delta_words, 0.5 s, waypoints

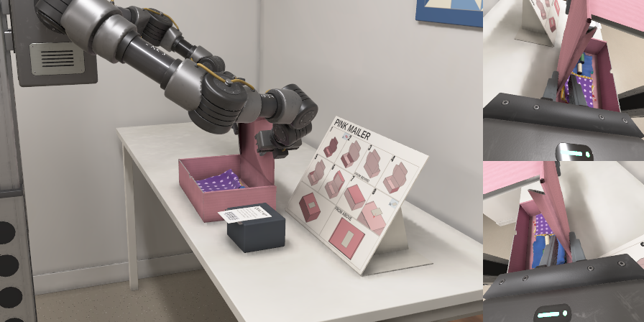R 75 455 1602, -24 53 81, 96 0 29, 23. L 1 456 1846, 25 53 -81, -96 0 -29, 20. Base. Camera 1412, 0 29 96, 100 -1 0

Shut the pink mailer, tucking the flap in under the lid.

R right 1 tipaway 0 close 8 L right 0 tipaway 0 close 5 B500500500
